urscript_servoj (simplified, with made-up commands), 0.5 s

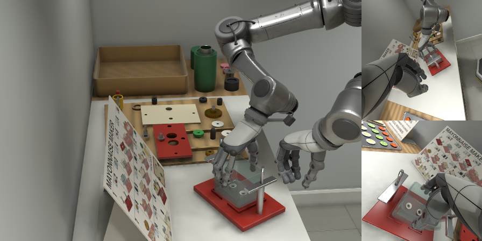R joints 56 52 -77 121 27 -75 91, 609 -134 95, -1 4 -100, 100 -1 -1, 89, tips 10 -1 134, 25 108 136, 7 100 135, -11 100 132. L joints 60 45 -38 99 94 -81 -29, 653 116 248, 0 0 -100, -6 100 0, 14, tips 16 -35 134, 25 -66 135, 6 -66 135, -11 -66 131. Torso joints 812. Base. Camera 1401 765 925, -49 -72 -49, -83 56 0
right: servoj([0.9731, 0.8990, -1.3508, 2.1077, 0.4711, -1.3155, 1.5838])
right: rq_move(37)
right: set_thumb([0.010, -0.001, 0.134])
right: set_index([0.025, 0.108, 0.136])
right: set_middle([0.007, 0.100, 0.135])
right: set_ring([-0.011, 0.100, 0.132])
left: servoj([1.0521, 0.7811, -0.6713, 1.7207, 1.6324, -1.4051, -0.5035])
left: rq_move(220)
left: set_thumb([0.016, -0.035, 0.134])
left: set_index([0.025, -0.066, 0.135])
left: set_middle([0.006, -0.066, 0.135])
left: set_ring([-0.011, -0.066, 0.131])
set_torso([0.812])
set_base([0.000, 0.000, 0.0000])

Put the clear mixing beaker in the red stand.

right: servoj([0.9625, 0.8795, -1.3733, 2.1122, 0.3992, -1.3560, 1.6004])
right: rq_move(73)
right: set_thumb([0.011, 0.053, 0.127])
right: set_index([0.023, 0.078, 0.139])
right: set_middle([0.006, 0.089, 0.134])
right: set_ring([-0.011, 0.097, 0.132])
left: servoj([1.0524, 0.7804, -0.6716, 1.7196, 1.6323, -1.4052, -0.5039])
left: set_thumb([0.016, -0.036, 0.134])
set_base([0.000, 0.000, 0.0004])
